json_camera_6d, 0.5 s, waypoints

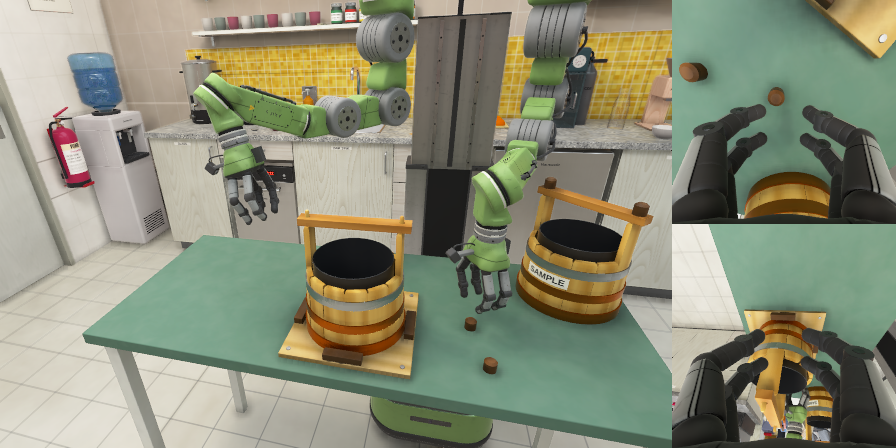R -164 -25 828, 30 93 22, 26 -30 92, 40, tips 19 -28 146, 18 28 147, -18 28 146, -18 -28 146. L 308 159 814, 4 90 44, -27 -41 87, 40, tips 18 28 146, 18 -28 146, -18 -28 146, -18 28 146. Base. Camera 1370, -4 -90 -43
{"right": {"position": [-0.164, -0.025, 0.828], "rotation": [-0.916, 0.221, 0.335, 0.263, -0.303, 0.916], "gripper": 0.040, "thumb": [0.019, -0.028, 0.146], "index": [0.018, 0.028, 0.147], "middle": [-0.018, 0.028, 0.146], "ring": [-0.018, -0.028, 0.146]}, "left": {"position": [0.308, 0.159, 0.814], "rotation": [-0.963, 0.148, -0.225, -0.267, -0.413, 0.871], "gripper": 0.040, "thumb": [0.018, 0.028, 0.146], "index": [0.018, -0.028, 0.146], "middle": [-0.018, -0.028, 0.146], "ring": [-0.018, 0.028, 0.146]}, "base": [0.000, 0.000, 0.000]}

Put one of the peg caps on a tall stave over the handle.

{"right": {"position": [-0.164, -0.025, 0.828], "rotation": [-0.916, 0.221, 0.336, 0.263, -0.303, 0.916], "gripper": 0.040, "thumb": [0.019, -0.027, 0.146], "index": [0.018, 0.028, 0.147], "middle": [-0.018, 0.028, 0.146], "ring": [-0.018, -0.028, 0.146]}, "left": {"position": [0.309, 0.206, 0.822], "rotation": [-0.962, 0.146, -0.229, -0.270, -0.407, 0.873], "gripper": 0.040, "thumb": [0.018, 0.028, 0.146], "index": [0.018, -0.028, 0.146], "middle": [-0.018, -0.028, 0.146], "ring": [-0.018, 0.028, 0.146]}, "base": [0.000, 0.000, 0.000]}
